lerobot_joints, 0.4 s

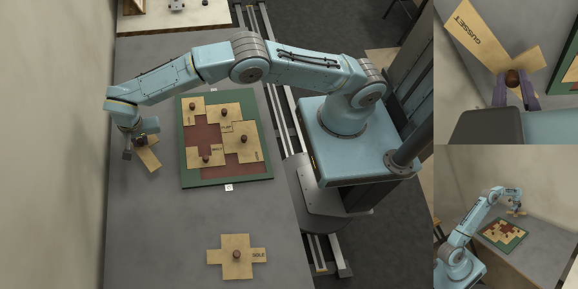R joints -7 58 -6 57 -16 77 62, 735 53 71, 1 0 -100, -99 -13 -1, 19. Torso joints 519. Base. Camera 561 608 921, -6 -52 -85, -99 12 0
{"j1.pos": -7.3, "j2.pos": 58.1, "j3.pos": -6.4, "j4.pos": 56.5, "j5.pos": -15.8, "j6.pos": 77.0, "j7.pos": 62.5, "grip.pos": 27, "t1.pos": 518.6, "forward.pos": 0.0, "left.pos": 0.0, "turn_left.pos": 0.0}

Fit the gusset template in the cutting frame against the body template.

{"j1.pos": -8.3, "j2.pos": 44.4, "j3.pos": -0.3, "j4.pos": 82.2, "j5.pos": -16.5, "j6.pos": 62.3, "j7.pos": 55.5, "grip.pos": 15, "t1.pos": 518.8, "forward.pos": 0.0, "left.pos": 0.1, "turn_left.pos": 0.0}
